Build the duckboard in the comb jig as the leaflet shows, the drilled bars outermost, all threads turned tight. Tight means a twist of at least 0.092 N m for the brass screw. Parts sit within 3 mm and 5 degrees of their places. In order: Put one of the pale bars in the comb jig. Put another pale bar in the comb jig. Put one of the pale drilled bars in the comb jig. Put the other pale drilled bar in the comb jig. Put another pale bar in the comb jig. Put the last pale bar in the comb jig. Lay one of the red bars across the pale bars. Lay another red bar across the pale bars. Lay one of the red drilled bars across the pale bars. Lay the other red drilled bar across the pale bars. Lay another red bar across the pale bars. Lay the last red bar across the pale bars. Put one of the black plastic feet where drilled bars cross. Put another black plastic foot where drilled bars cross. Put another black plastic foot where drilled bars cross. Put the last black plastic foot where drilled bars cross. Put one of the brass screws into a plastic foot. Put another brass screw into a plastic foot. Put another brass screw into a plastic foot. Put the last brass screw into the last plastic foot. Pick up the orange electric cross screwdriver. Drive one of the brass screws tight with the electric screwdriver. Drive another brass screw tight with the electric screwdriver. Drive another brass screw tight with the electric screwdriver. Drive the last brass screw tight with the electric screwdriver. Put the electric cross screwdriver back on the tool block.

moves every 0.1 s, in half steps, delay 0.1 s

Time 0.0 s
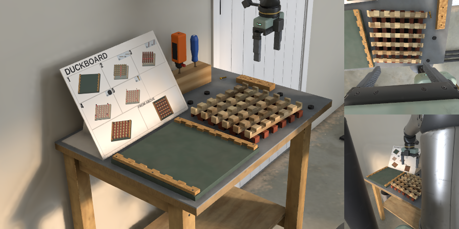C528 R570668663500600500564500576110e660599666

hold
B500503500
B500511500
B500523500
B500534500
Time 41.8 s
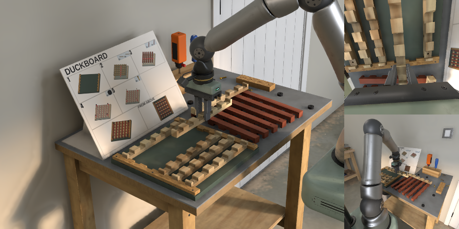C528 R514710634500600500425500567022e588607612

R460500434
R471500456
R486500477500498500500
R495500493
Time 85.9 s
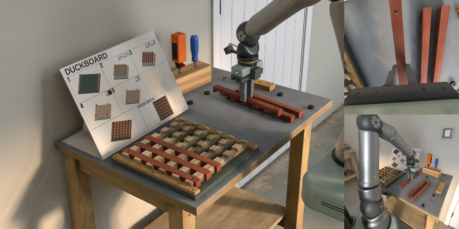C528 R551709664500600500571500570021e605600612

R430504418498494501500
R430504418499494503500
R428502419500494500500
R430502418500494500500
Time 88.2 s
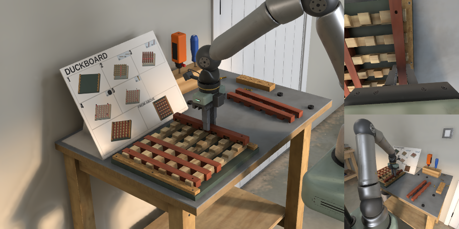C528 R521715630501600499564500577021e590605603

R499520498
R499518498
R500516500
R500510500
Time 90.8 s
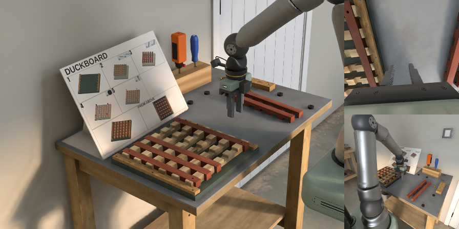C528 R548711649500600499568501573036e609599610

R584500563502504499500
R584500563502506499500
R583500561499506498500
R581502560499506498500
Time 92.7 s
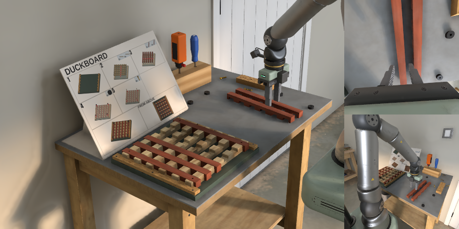C528 R577715672500600500572500569036e615598616

R462510539e438516517
R456518546e426524524
R467530535e439524525
R486540519e457520522
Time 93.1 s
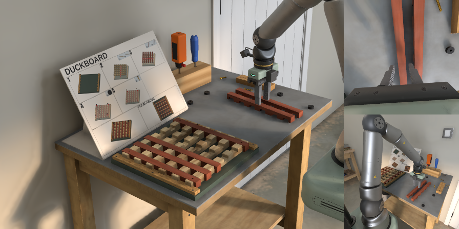C528 R569721681501600500572500569036e602602620

R496534506e474512515
R498524501e486506508
Re493504505
hold
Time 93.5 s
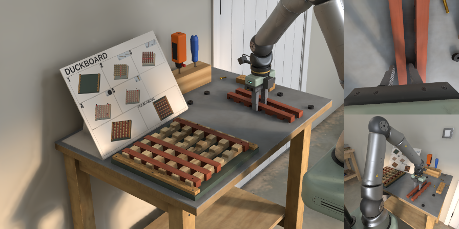C528 R568725681500600500572500569036e597604623

R502500499
R502500499500500500464
R500500500
hold
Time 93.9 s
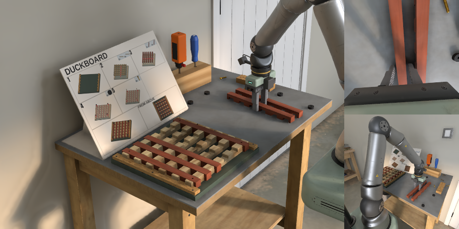C528 R568725681500600500572500569022e597604623

hold
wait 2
R500478500
R498454496
R487436484
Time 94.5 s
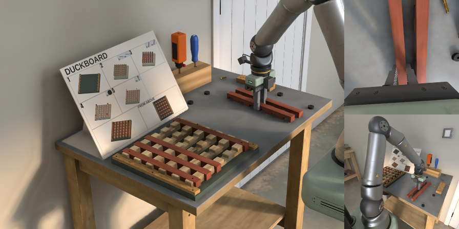C528 R568722681500600500572500569022e601602621

R469434467500498500500
R449456445
R436486427500496500500
R428502419
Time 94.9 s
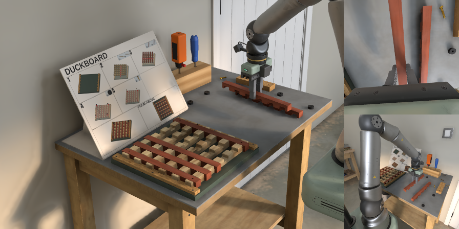C528 R560711672500600500572500570022e607599614

R428502419498496501500
R428502419498496501500
R428502419498496501500
R428502419500496500500e472510473
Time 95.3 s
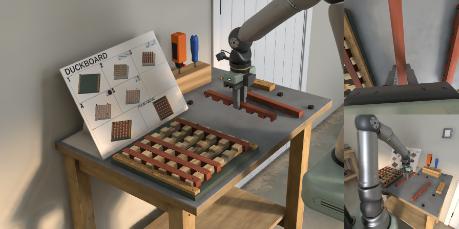C528 R544711654500600500569500572022e603600610

R429500421500496500500e468512470
R428500419
R429502421498496501500
R428502419
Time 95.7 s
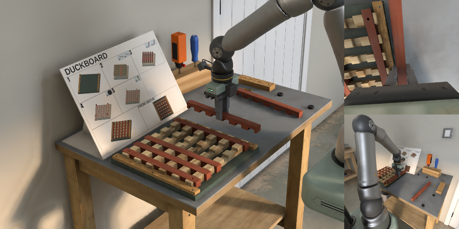C528 R526712634501600500567500574022e595603603

R430500418501496502500
R431502420501496502500
R433502426498496501500
R446502442
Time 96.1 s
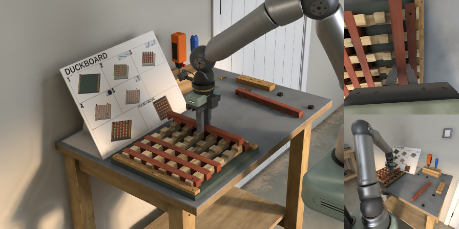C528 R513712618500600500565500576022e586608597

R466500458
R483498479
hold
R500500500500498500500
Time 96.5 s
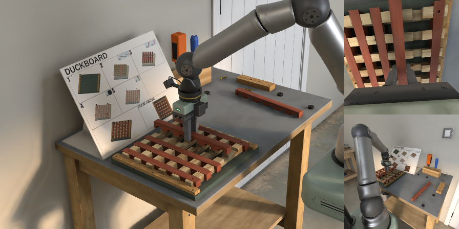C528 R506712611500600499565500576022e584610595

hold
R500502500
R499512503
R499522503
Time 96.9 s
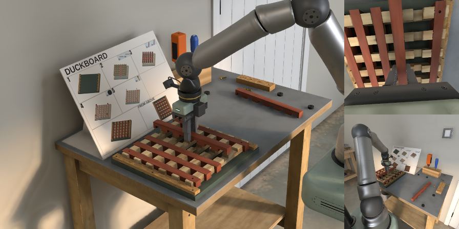C528 R506712611500600499564500577022e583610595

R498524501
R500522500
R500522500
R500520500e490506491
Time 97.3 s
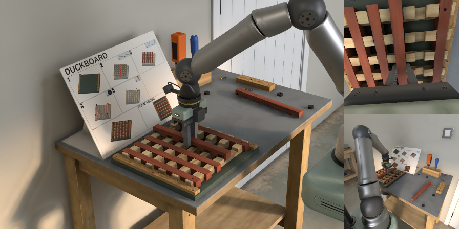C528 R506718611501600499564500577022e580612595

R500518500
R500516500
R500510500
hold
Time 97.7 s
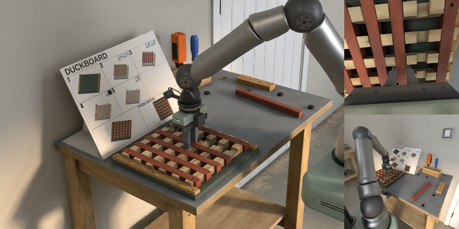C528 R506721611500600499564500577022e579613594

hold
R500500500
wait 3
R500500500500500500512
R500502500
hold
hold
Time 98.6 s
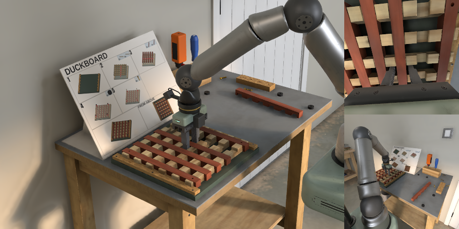C528 R506721611501600499564500577034e579613594

hold
hold
R500490500
R500470500
R510458509500500500503
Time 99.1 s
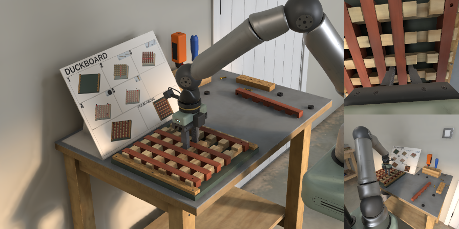C528 R506719611500600499564500577034e580612594

R535456529500502500500
R559466549
R573484563500502500500
R577496568500504500500
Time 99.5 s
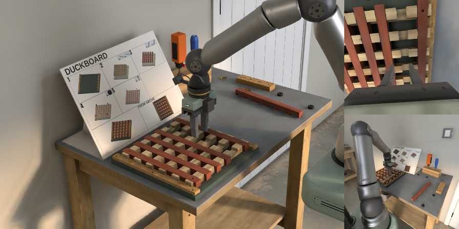C528 R517712621500600499565500576037e591605599

R580500569
R580500569499504498500
R580500569
R580500569502504499500
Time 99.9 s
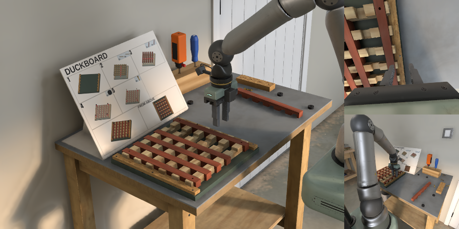C528 R535712636500600499567501574037e602600605

R581500566
R579500567500502500500
R580500569500504500500
R580500569
